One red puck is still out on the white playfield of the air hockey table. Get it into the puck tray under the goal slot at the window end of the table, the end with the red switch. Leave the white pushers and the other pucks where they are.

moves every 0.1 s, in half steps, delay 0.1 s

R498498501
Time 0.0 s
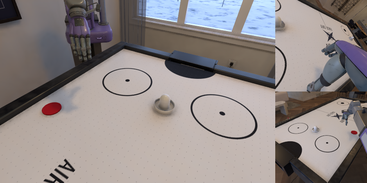C538 R453576416500600500527500404093t515490622i521603619m504605623r487605619l472601598e435534465

R487502494t500504500i500497501m500496500r500496500l500498501
R471508481500498500500t500507500i500494502m500493500r500493500l500495503
R453516467t500510500i500491503m500490500r500490500l500493504
R441522459500496500500t500510500i500490503m500489500r500490500l500494503
R430528452499496503500t500511500i500489502m500489500r500490500l501493503
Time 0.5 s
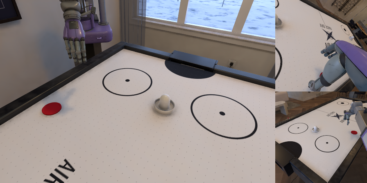C538 R447579411500600500528500404083t515499622i521596621m504596623r488596620l472596602e431535461

R423536447499494503500t500511500i500489501m500489500r500489500l501492503
R418540444499494503500t500510500i500489501m500489500r500489500l501491503
R415544443501494502500t500507500i500490500m500489500r500489500l500491503
R418548444499492503500t500506500i500490500m500490500r500490500l500490502
R420552445499492503500t500505500i500497500m500495500r500496500l500495501
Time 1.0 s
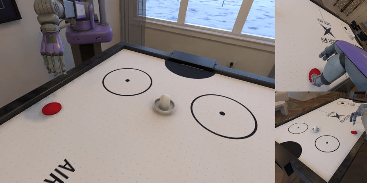C538 R428588398498600501533501405051t515513622i521579623m504579623r488580620l472583606e416542449

R423554447499492503500t500506500i500498500m500496500r500496500l500497501
R426558448499494503500t500499500i500496500l500497501
R426562449499494503500t501512497i500489499m500494499
R430566454499494503500t500499500i500499500m500500499
R438566458499494503500t500501500m500501500
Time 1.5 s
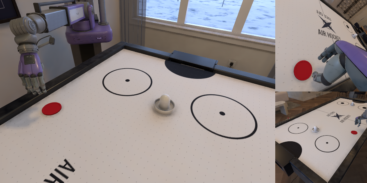C538 R410603384496600500539502408033t516522621i521569623m504572623r488574620l472576607e399554435

R450560466499494503500t499498501
R465548477499496503500
R474536484t500501500
R484524493
hold
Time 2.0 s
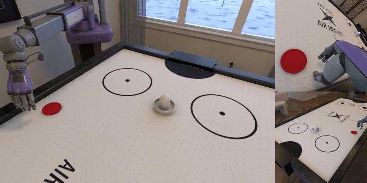C538 R400616377495600500542502409038t515521622i521574623m504574623r488574620l472576608e389566426

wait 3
R500498500
R501496502
hold
R499494503
hold
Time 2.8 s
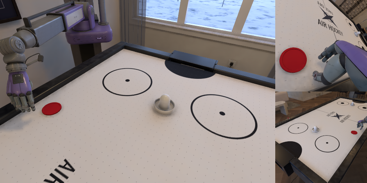C538 R399617377495600500542502409038t515521622i521574623m504574623r488574620l472576608e389567426

hold
hold
R499514503
R499532503
R501544504
R505542507
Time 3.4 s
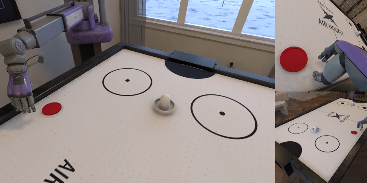C538 R399620377495600500542502409038t515521622i521574623m504574623r488574620l472576608e389569426

R510532509
R515520511
R521506515
R524500518
R518498514
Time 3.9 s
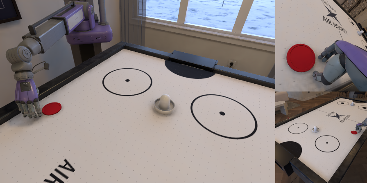C538 R402627379495600500542502409038t515521622i521574623m504574623r488574620l472576608e391576428

hold
hold
hold
R512498508
R528498517500498500500
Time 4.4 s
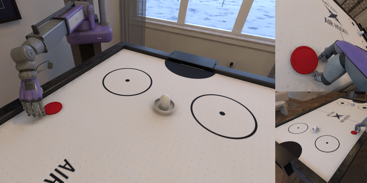C538 R405627381495600500542502409038t515521622i521574623m504574623r488574620l472576608e394576430

R545498527
R556498534
R572498540
R583498547
R591496552
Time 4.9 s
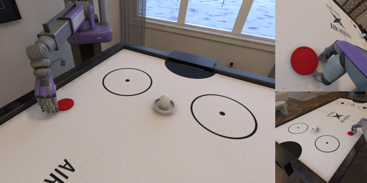C538 R418627388494600499542502409038t515521622i521574623m504574623r488574620l472576608e403576436

R590498553
R589498551
R589498551
R589498551
R590498553
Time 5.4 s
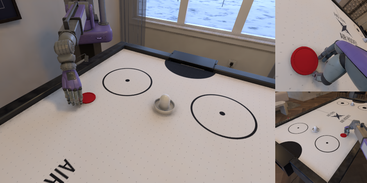C538 R441627401494600499542502409038t515521622i521574623m504574623r488574620l472576608e422576448

R591498552
R589498551
R589498551
R590498553
R591498552
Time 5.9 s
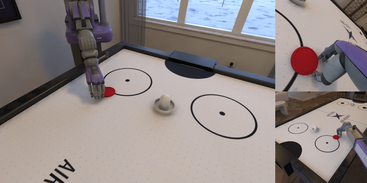C538 R463627413494600499542502409038t515521622i521574623m504574623r488574620l472576608e441576460

R589498551
R589498551
R589498551
R589498551
R591498550500498500500
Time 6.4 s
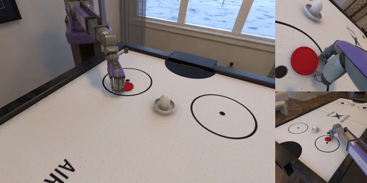C538 R486627426494600499542502409038t515521622i521574623m504574623r488574620l472576608e460576471

R591498550
R589498551499498498500
R590498553501496497500
R590498553
R591498550500496500500
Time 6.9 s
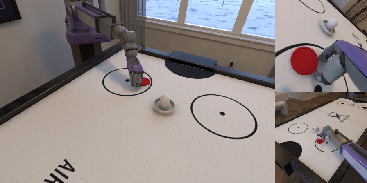C538 R509627438494600499544502410038t515521622i521574623m504574623r488574620l472576608e478576481

R591496550499496498500
R591496550499494498500
R590498553502494499500
R590498553502494499500
R590498553502492499500
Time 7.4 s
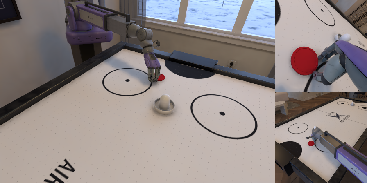C538 R531627451494600499548502412038t515521622i521574623m504574623r488574620l472576608e497576490

R587498552499492498500
R588498554499492498500
R588498554499490498500
R587498556502490499500
R585498557502488499500
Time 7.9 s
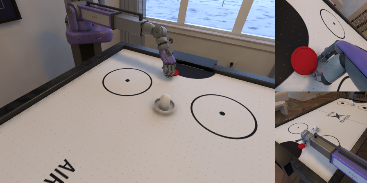C538 R554627463494600498554502416038t515521622i521574623m504574623r488574620l472576608e516576499

R585496557499488498500
R584496559499486498500
R582498560499486498500
R571498556502486499500
R563498550502488499500
